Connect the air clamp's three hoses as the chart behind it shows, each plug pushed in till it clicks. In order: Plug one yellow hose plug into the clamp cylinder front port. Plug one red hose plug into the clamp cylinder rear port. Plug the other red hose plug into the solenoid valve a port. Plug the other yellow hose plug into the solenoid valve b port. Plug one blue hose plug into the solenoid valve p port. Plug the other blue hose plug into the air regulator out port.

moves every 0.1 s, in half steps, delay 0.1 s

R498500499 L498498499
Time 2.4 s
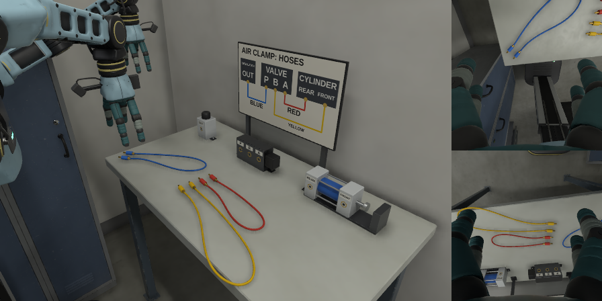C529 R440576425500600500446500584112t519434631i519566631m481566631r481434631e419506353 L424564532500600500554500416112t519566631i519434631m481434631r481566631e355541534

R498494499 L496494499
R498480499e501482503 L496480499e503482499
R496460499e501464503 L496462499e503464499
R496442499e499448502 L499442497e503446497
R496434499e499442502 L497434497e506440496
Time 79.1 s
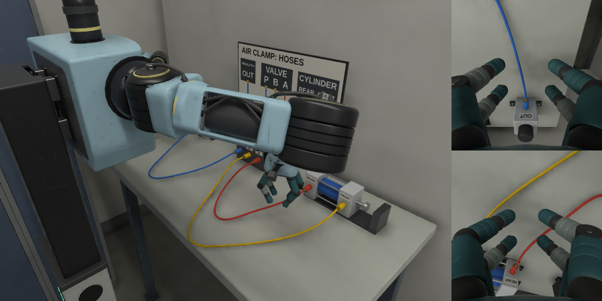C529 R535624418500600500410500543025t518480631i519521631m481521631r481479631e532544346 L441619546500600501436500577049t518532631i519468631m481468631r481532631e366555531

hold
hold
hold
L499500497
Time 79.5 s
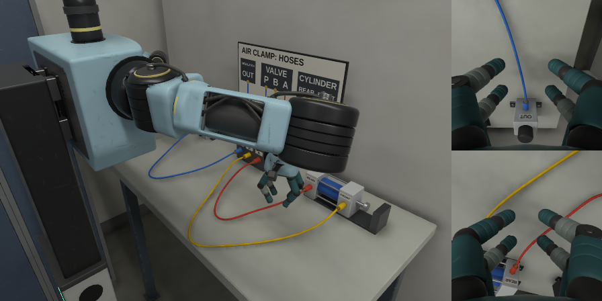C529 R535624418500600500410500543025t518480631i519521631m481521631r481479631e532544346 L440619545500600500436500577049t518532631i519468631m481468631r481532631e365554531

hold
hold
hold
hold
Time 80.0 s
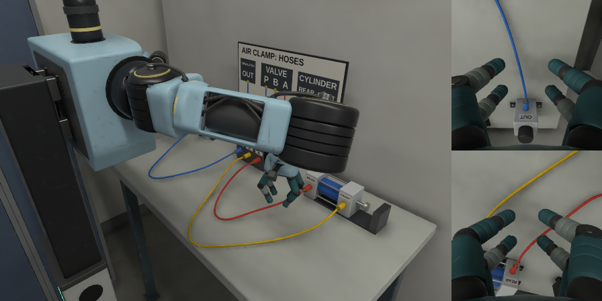C529 R535624418500600500410500543025t518480631i519521631m481521631r481479631e532544346 L440619545500600500436500577049t518532631i519468631m481468631r481532631e366554531

done
